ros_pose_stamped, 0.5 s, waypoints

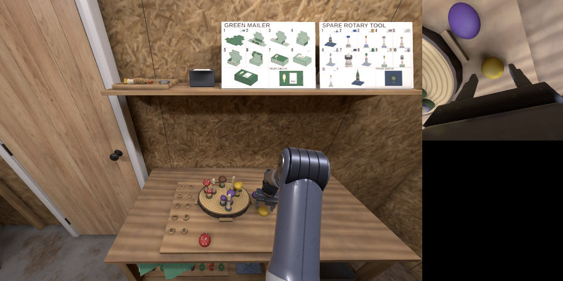R 522 -146 58, 0 0 -100, -18 -98 0, 72. Base. Camera 32 152 760, 87 -1 -49, -1 -100 0
pose: {position: {x: 0.5219, y: -0.1463, z: 0.0576}, orientation: {x: -0.996, y: 0.092, z: 0.000, w: 0.002}}
gripper: {position: 0.0721}
base: {forward: 0.0000, left: 0.0000, turn_left: 0.000}

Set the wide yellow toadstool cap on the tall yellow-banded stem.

pose: {position: {x: 0.5235, y: -0.1459, z: 0.0307}, orientation: {x: -0.996, y: 0.092, z: 0.000, w: 0.002}}
base: {forward: 0.0000, left: 0.0002, turn_left: 0.000}
